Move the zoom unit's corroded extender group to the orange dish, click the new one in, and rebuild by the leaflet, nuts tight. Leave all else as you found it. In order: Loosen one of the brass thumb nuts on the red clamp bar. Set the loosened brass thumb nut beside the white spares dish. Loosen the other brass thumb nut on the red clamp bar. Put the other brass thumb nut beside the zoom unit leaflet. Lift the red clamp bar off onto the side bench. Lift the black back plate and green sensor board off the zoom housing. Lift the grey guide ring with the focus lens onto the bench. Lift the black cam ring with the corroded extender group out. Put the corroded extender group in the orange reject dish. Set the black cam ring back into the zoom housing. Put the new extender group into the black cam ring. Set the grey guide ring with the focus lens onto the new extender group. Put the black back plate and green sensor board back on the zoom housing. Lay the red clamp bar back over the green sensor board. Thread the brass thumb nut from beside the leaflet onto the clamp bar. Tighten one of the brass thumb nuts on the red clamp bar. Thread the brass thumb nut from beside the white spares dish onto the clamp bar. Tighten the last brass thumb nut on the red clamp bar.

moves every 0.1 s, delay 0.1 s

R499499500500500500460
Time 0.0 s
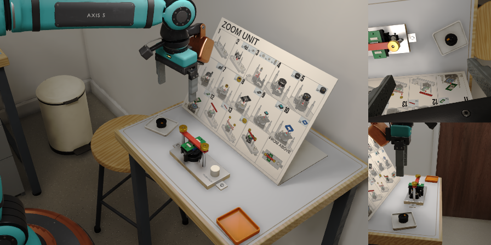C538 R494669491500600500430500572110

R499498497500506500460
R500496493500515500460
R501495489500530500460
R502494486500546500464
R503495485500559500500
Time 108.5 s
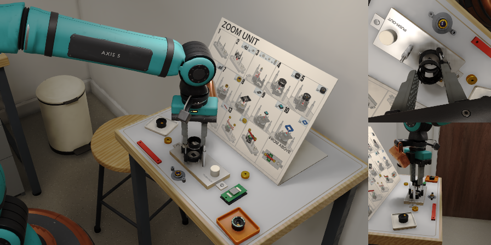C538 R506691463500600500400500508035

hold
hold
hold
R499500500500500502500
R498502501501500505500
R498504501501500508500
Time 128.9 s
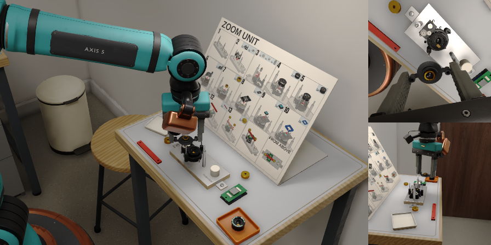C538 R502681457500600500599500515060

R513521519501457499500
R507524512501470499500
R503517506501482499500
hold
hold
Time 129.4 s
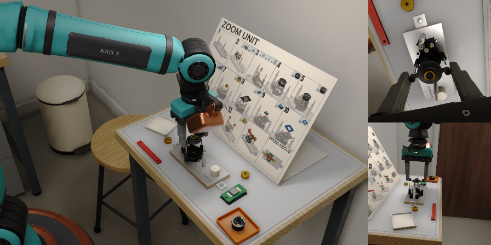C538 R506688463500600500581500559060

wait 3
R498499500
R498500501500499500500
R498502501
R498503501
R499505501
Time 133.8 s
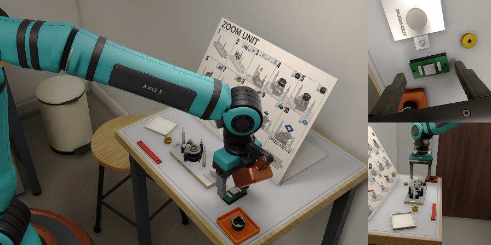C538 R531700431500600500579500561074

hold
R498506500
R498513500
R498518500
R499517500
R499511500
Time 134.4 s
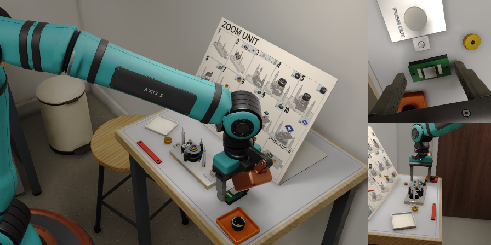C538 R530703431500600500579500561074

hold
hold
hold
R499499500
hold
R499499500500499500460
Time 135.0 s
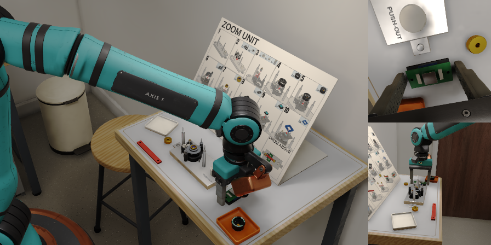C538 R531707431500600500579500561074

R499499500500499500460
R499499501500500499460
R499498501500500499490
R499497500500500500490
R499491500500500500490
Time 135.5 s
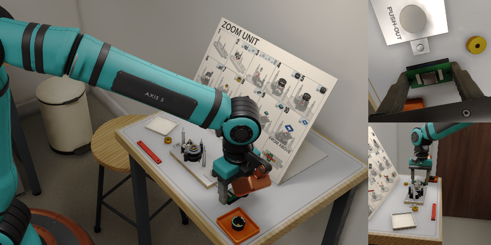C538 R531707431500600500579500561062

R498483500
R496469504
R492458509
R485451519
R477449529500501500500
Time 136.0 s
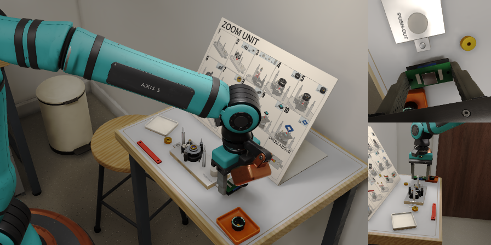C538 R529697433500600500579500561062

R468454540
R463461547
R459471552
R458482553501501500500
R461497549
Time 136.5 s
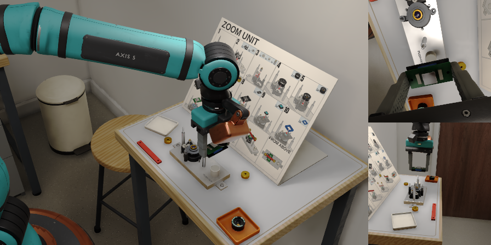C538 R517682449501600499580500561062

R467509542
R477520530
R486524518
R492520509
hold
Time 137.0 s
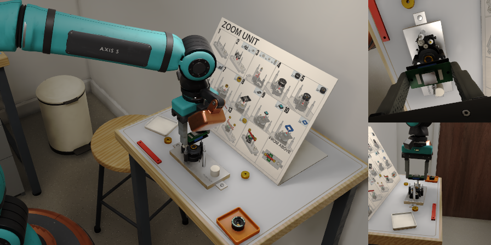C538 R507686462501600500580500560062

R497504501500500500500
hold
R499499500
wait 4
R499500501500501500500
R499502501
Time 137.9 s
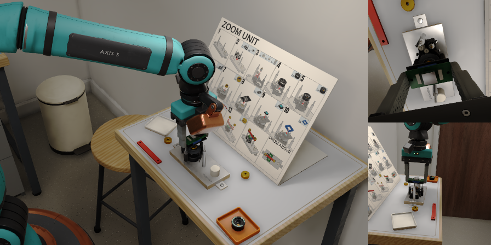C538 R506689463500600500580500560062

R499504501
R499505501
R498506500
R498506500
R499506500
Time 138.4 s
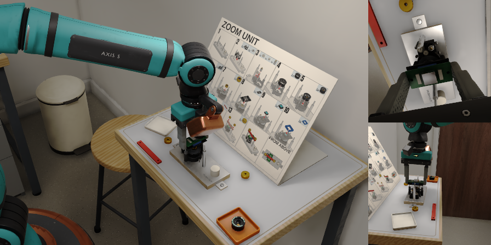C538 R506691463500600500581500559062

R499506500
R499506500
R499505500
hold
hold
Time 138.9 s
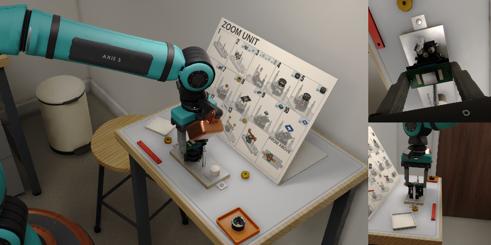C538 R506694463500600500581500559062

hold
hold
R499499500500500500512
hold
hold
hold
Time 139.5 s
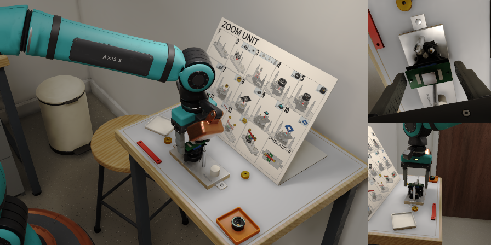C538 R506694463500600500581500559074

R497493500
R496482501
R488471503
R477465506
R462467509
R449475512
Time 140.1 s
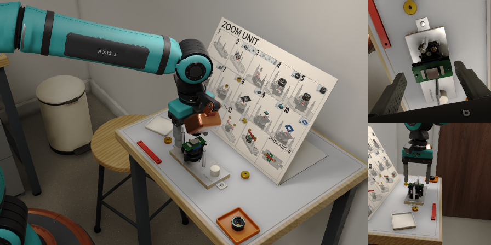C538 R503687464500600500581500559074

R442489514
R441504515500499500500
R447519513
R457533511
R470541507
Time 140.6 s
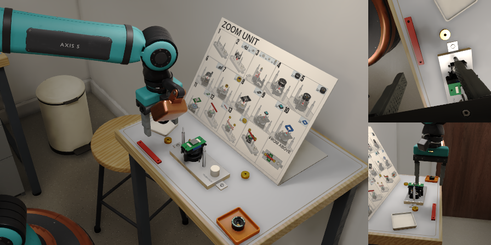C538 R483684469500600500580500560074

R482543504
R491535501
R496522500
hold
hold
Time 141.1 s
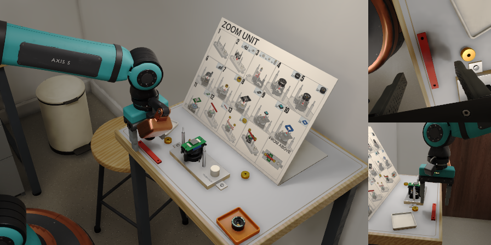C538 R475699471500600500580500560074

hold
R499499500
hold
R499503500500500500460
R499510500
R499516500
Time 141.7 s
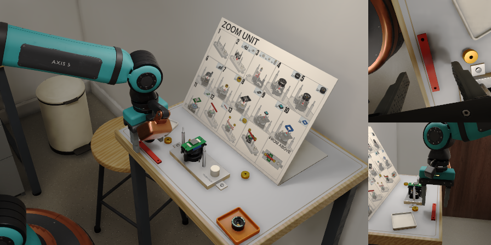C538 R475700471500600500580500560066

R499518500
R499515500
hold
hold
hold
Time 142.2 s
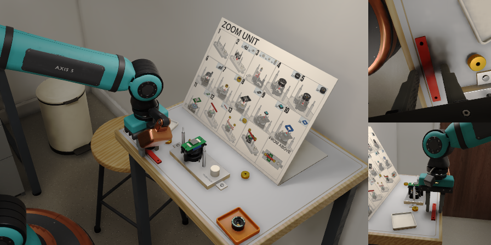C538 R475706471500600500580500560034

hold
R499499500500500500466
hold
hold
hold
R499497500
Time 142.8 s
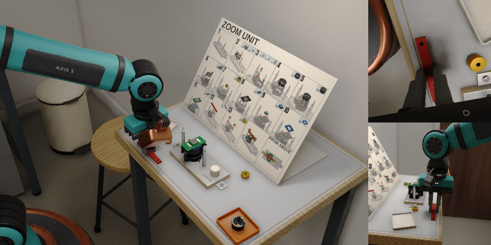C538 R475706471500600500580500560013

R500490499
R502479499
R510463497
R520450494
R536444490
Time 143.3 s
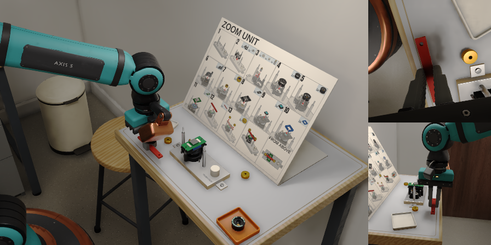C538 R477699471500600500580500560013

R549445486
R560455483
R564468482
R556487484
R542503488
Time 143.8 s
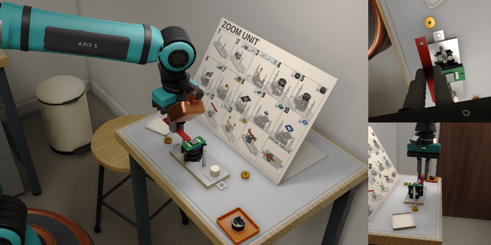C538 R497681465500600500580500560013

R524508493
hold
hold
hold
hold
hold
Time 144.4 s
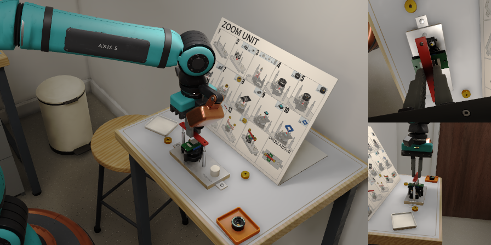C538 R506683463500600500580500560013

R499500500
R499501500
R499502500
R499504500
R499505500
R499505500
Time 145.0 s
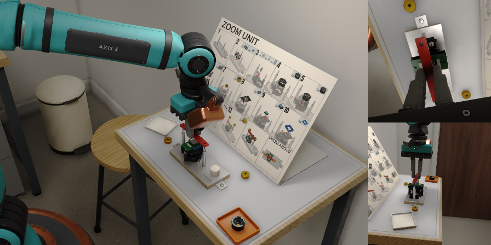C538 R506684463500600500580500560013

R499505500
R499506501
R499506501
R499506501
R499506500
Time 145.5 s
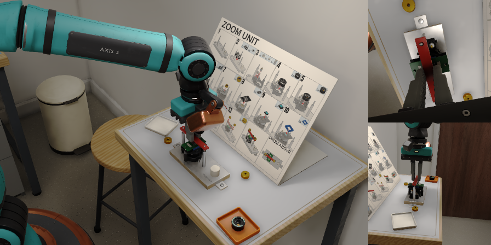C538 R506687463500600500580500560013

R499506500
hold
hold
hold
hold
R499499500500500500521
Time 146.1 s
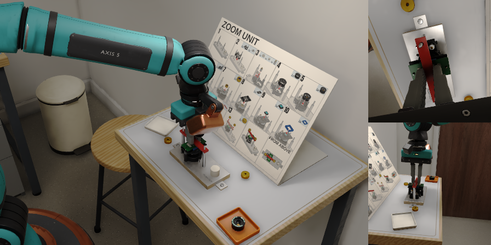C538 R506689463500600500580500560013

hold
hold
hold
R500494500500496499500
R502487499500488499500
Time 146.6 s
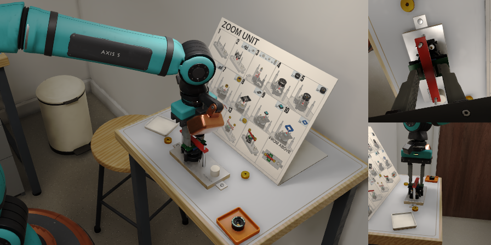C538 R506689463500600500580500560034

R506481496500474500500
R511480493500457500500
R516483491500443500500
R520487490500435500500
R522492489500431500500
